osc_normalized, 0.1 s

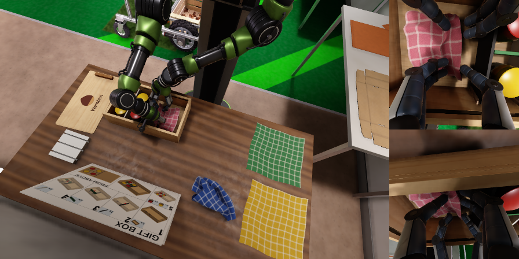R 445 -161 50, -25 -1 -97, 5 -100 0, 22, tips 0 -20 145, 12 19 146, -12 19 146. L 369 -165 50, 29 1 -96, 4 -100 0, 22, tips 0 20 146, 12 -19 146, -12 -19 147. Base. Camera 772 98 813, -41 -8 -91, -33 94 7

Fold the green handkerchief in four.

[0.000, -0.001, 0.025, 0.000, 0.000, 0.000, 0.65, 0.000, 0.000, 0.000, 0.000, 0.000, 0.000, 0.000, 0.000, 0.000, 0.000, -0.004, 0.023, 0.000, 0.000, 0.000, 0.65, 0.000, 0.000, 0.000, 0.000, 0.000, 0.000, 0.000, 0.000, 0.000, 0.000, 0.000, 0.000]
